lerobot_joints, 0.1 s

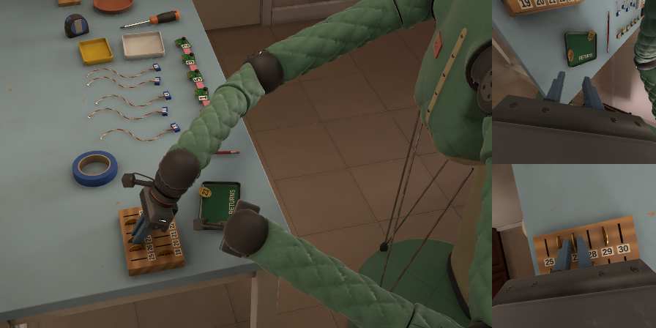R joints 65 -4 -70 71 -146 83 57, 897 295 41, 49 9 -87, 17 -98 0, 13. L joints 24 58 -19 112 -77 79 11, 679 336 104, 5 -74 -67, -39 -64 67, 34. Torso joints 644. Camera 755 1420 1247, -7 -75 -66, -100 8 1
{"right_j1.pos": 65.5, "right_j2.pos": -3.6, "right_j3.pos": -70.5, "right_j4.pos": 70.7, "right_j5.pos": -145.9, "right_j6.pos": 82.8, "right_j7.pos": 56.8, "right_grip.pos": 12, "left_j1.pos": 24.1, "left_j2.pos": 57.5, "left_j3.pos": -18.7, "left_j4.pos": 111.6, "left_j5.pos": -76.9, "left_j6.pos": 79.4, "left_j7.pos": 10.7, "left_grip.pos": 30, "t1.pos": 643.9}

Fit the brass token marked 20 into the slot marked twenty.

{"right_j1.pos": 66.1, "right_j2.pos": -2.8, "right_j3.pos": -70.1, "right_j4.pos": 73.3, "right_j5.pos": -145.3, "right_j6.pos": 84.9, "right_j7.pos": 57.4, "right_grip.pos": 15, "left_j1.pos": 25.5, "left_j2.pos": 56.4, "left_j3.pos": -20.4, "left_j4.pos": 110.6, "left_j5.pos": -77.1, "left_j6.pos": 80.3, "left_j7.pos": 14.3, "left_grip.pos": 30, "t1.pos": 643.9}
